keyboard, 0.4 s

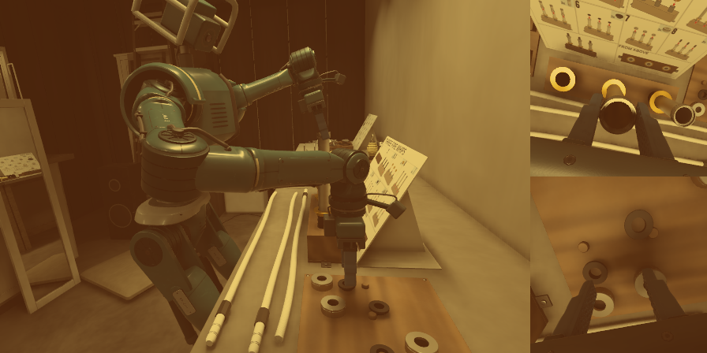R 142 324 544, 1 100 1, -16 1 -99, 54. L 164 91 876, 26 97 -4, -16 1 -99, 38. Base. Camera 388, -2 23 97, 100 7 0

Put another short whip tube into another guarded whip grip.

L> f10 x10
